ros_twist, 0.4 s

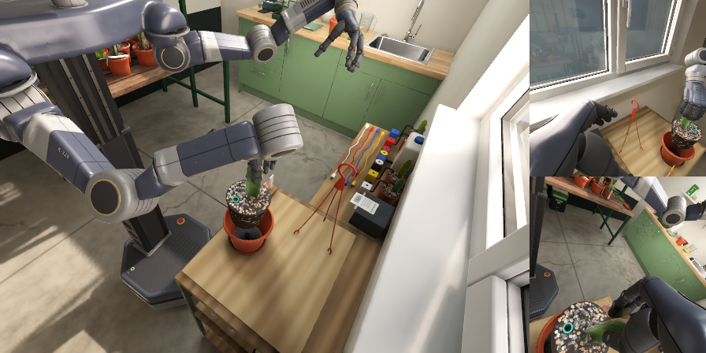R 512 31 334, -1 0 -100, -59 81 1, 17, tips 17 23 125, 23 57 126, 4 54 126, -12 48 122, -27 49 110. L 532 408 496, -16 -61 -78, -92 37 -10, 96, tips 15 12 123, 21 -106 124, 4 -106 125, -13 -107 122, -28 -104 102. Base. Camera 717 -338 769, -29 62 -73, 86 51 9

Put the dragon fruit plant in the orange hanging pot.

right_twist: {linear: {x: 0.003, y: 0.002, z: -0.116}, angular: {x: 0.07, y: -0.07, z: 0.12}}
right_gripper: {position: 0.002}
right_thumb: {thumb_x: 0.000, thumb_y: 0.000, thumb_z: 0.000}
right_index: {index_x: 0.000, index_y: 0.000, index_z: 0.000}
right_middle: {middle_x: -0.002, middle_y: -0.001, middle_z: -0.002}
right_ring: {ring_x: 0.000, ring_y: 0.000, ring_z: 0.000}
right_little: {little_x: 0.000, little_y: 0.000, little_z: 0.000}
left_twist: {linear: {x: 0.000, y: 0.000, z: 0.000}, angular: {x: 0.00, y: 0.00, z: 0.00}}
left_gripper: {position: 0.096}
left_thumb: {thumb_x: 0.000, thumb_y: 0.000, thumb_z: 0.000}
left_index: {index_x: 0.000, index_y: 0.000, index_z: 0.000}
left_middle: {middle_x: 0.000, middle_y: 0.000, middle_z: 0.000}
left_ring: {ring_x: 0.000, ring_y: 0.000, ring_z: 0.000}
left_little: {little_x: 0.000, little_y: 0.000, little_z: 0.000}
cmd_vel: {linear: {x: 0.000, y: 0.000}, angular: {z: 0.000}}
